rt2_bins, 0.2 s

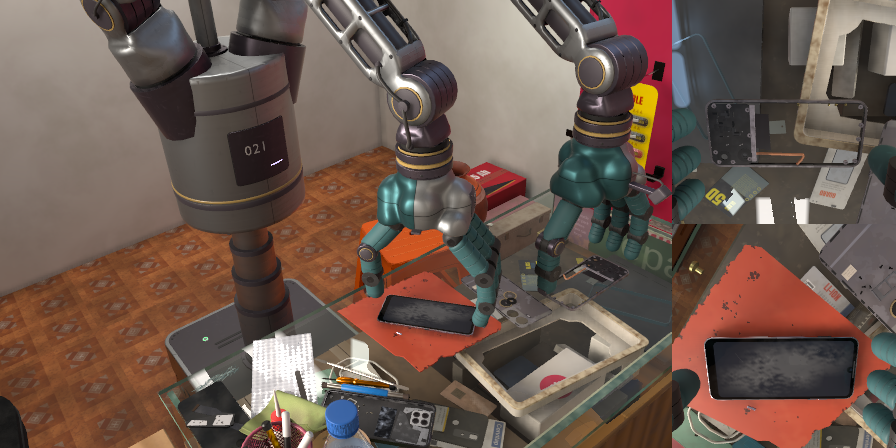R 793 -30 1006, 1 1 -100, 81 58 1, 157, tips 0 -94 232, 37 91 235, 0 91 235, -37 91 235. L 895 243 997, 0 0 -100, 0 -100 0, 157, tips 0 94 232, 37 -91 235, 0 -91 235, -37 -91 235. Camera 1408 -581 1659, -72 45 -52, 57 81 -9

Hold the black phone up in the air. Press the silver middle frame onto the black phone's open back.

0 129 128 127 128 128 128 56 128 128 128 128 127 128 128 127 128 128 127 128 129 128 128 128 128 128 56 128 127 128 128 129 128 128 129 128 128 129 128
